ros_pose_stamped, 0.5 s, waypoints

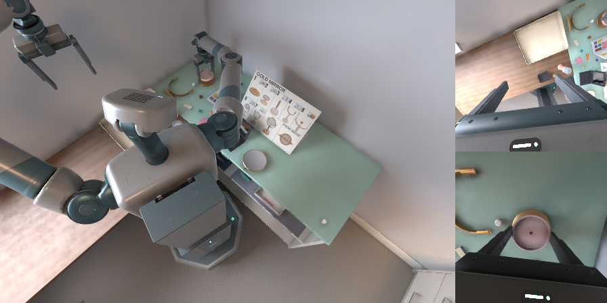R 743 -506 53, -1 0 -100, 5 -100 0, 99. L 507 126 545, 0 0 -100, 0 -100 0, 128. Base. Camera -281 -31 1110, 38 -24 -89, -53 -84 0
right_pose: {position: {x: 0.7426, y: -0.5059, z: 0.0528}, orientation: {x: 1.000, y: 0.025, z: -0.003, w: 0.000}}
right_gripper: {position: 0.0992}
left_pose: {position: {x: 0.5073, y: 0.1260, z: 0.5454}, orientation: {x: -1.000, y: 0.000, z: 0.001, w: 0.001}}
left_gripper: {position: 0.1280}
base: {forward: 0.0000, left: 0.0000, turn_left: 0.000}

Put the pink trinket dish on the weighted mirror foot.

right_pose: {position: {x: 0.7418, y: -0.5058, z: 0.0412}, orientation: {x: 1.000, y: 0.025, z: -0.003, w: 0.001}}
right_gripper: {position: 0.0850}
left_pose: {position: {x: 0.5071, y: 0.1260, z: 0.5455}, orientation: {x: -1.000, y: 0.000, z: 0.001, w: 0.000}}
base: {forward: 0.0001, left: 0.0000, turn_left: 0.001}
